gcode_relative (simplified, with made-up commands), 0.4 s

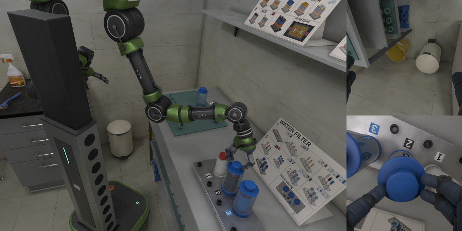R 108 -757 211, -3 6 -100, 30 95 4, 46, tips 0 -33 144, 12 31 146, -12 29 146. L 300 255 237, 41 -17 -90, -51 78 -37, 126, tips 0 75 145, 12 -74 147, -12 -74 147. Base. Camera -602 -806 883, 74 38 -56, 48 -88 4

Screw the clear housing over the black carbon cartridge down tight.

T1 G91 G1 X0.1 Y0.0 Z0.4 A-0.2 B0.0 C1.4 S47.8
T1 M100 (thumb) 0.0 -0.9 0.2
T1 M100 (index) 0.0 1.0 0.0
T1 M100 (middle) 0.0 3.9 1.1
